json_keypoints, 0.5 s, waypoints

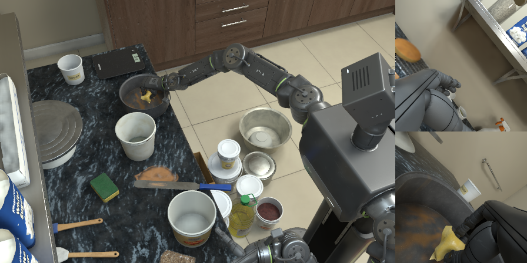R 445 -756 50, 21 -31 -93, 72 -59 36, 18, tips 13 13 105, 17 44 106, 3 43 107, -11 40 103, -23 40 92. L 500 73 346, 65 -76 0, -75 -64 13, 81, tips 13 10 103, 18 -89 104, 3 -89 105, -11 -90 102, -24 -88 86. Camera 661 390 1255, -23 -57 -79, -93 36 1
{"right": {"points": [419.2, -719.1, 161.4, 431.3, -745.0, 43.3, 458.5, -767.3, 57.0], "thumb": [13.1, 13.2, 105.2], "index": [17.3, 43.8, 106.0], "middle": [3.4, 43.5, 106.7], "ring": [-11.0, 39.8, 102.7], "little": [-23.1, 40.0, 91.7]}, "left": {"points": [421.6, 164.1, 345.0, 461.7, 40.5, 352.3, 537.5, 105.3, 338.9], "thumb": [12.6, 10.3, 103.3], "index": [17.8, -89.0, 104.3], "middle": [3.3, -89.5, 105.3], "ring": [-10.6, -90.1, 102.1], "little": [-23.6, -87.9, 85.7]}}

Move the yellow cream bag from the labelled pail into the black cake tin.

{"right": {"points": [419.2, -717.3, 144.2, 436.6, -747.8, 28.9, 453.0, -761.3, 37.2], "thumb": [14.1, 36.8, 100.2], "index": [16.6, 32.4, 101.2], "middle": [3.9, 35.4, 102.6], "ring": [-10.5, 39.0, 101.8], "little": [-22.7, 40.3, 91.6]}, "left": {"points": [421.3, 164.5, 345.0, 461.4, 40.9, 352.4, 537.2, 105.6, 339.0]}}
